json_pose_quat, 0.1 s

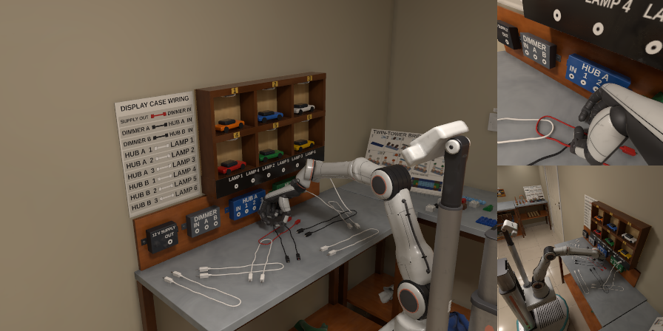R 717 6 33, -8 32 -94, 98 21 -1, 4, tips 25 49 154, 26 85 157, 9 62 105, -14 57 94, -31 56 84. Base. Camera -475 1135 835, 72 -62 -31, -66 -75 -4
{"arm": {"position": [0.717, 0.006, 0.033], "rotation": [0.131, -0.620, -0.767, -0.102], "gripper": 0.004, "thumb": [0.025, 0.049, 0.154], "index": [0.026, 0.085, 0.157], "middle": [0.009, 0.062, 0.105], "ring": [-0.014, 0.057, 0.094], "little": [-0.031, 0.056, 0.084]}, "base": [0.000, 0.000, 0.000]}

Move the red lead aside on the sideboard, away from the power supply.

{"arm": {"position": [0.716, 0.024, 0.021], "rotation": [0.174, -0.617, -0.755, -0.137], "gripper": 0.003, "thumb": [0.025, 0.048, 0.155], "index": [0.025, 0.085, 0.157], "little": [-0.030, 0.056, 0.085]}}
